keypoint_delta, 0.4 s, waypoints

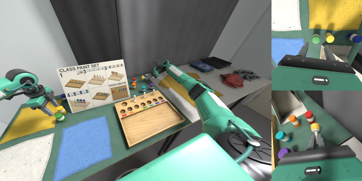R 103 486 730, -81 59 -4, -1 5 100, 10. L -466 421 314, 0 100 1, -22 -1 97, 56. Base. Camera 532, 0 66 75, 100 0 0

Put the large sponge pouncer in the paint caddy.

R496428477495494507510512491 L500500500500500500500500500 B500500500
